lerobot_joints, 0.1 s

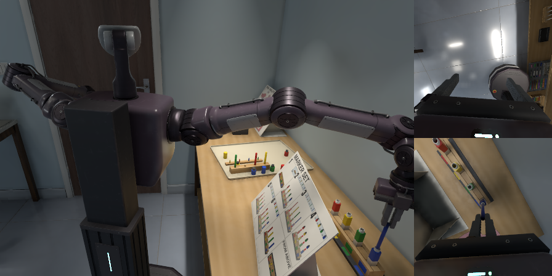R joints 33 120 -97 42 -64 60 -138, -55 -808 208, 0 0 -100, -28 -96 0, 9. L joints -35 116 18 114 -64 12 128, 404 380 94, 0 0 -100, 0 -100 0, 110. Torso joints 670. Base. Camera -693 -389 706, 90 15 -41, 17 -98 2
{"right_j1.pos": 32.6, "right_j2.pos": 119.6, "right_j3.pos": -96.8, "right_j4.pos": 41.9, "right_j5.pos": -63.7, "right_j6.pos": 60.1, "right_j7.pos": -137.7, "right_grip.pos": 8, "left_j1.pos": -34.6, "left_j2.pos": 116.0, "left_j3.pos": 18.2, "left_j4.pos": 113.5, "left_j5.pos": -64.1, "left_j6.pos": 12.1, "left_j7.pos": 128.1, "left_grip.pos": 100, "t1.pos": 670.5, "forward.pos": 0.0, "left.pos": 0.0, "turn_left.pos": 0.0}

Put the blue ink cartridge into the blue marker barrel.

{"right_j1.pos": 33.3, "right_j2.pos": 119.5, "right_j3.pos": -97.0, "right_j4.pos": 42.1, "right_j5.pos": -63.6, "right_j6.pos": 59.4, "right_j7.pos": -137.5, "right_grip.pos": 0, "left_j1.pos": -34.6, "left_j2.pos": 116.0, "left_j3.pos": 18.2, "left_j4.pos": 113.5, "left_j5.pos": -64.1, "left_j6.pos": 12.1, "left_j7.pos": 128.1, "left_grip.pos": 100, "t1.pos": 670.5, "forward.pos": 0.0, "left.pos": 0.0, "turn_left.pos": 0.0}
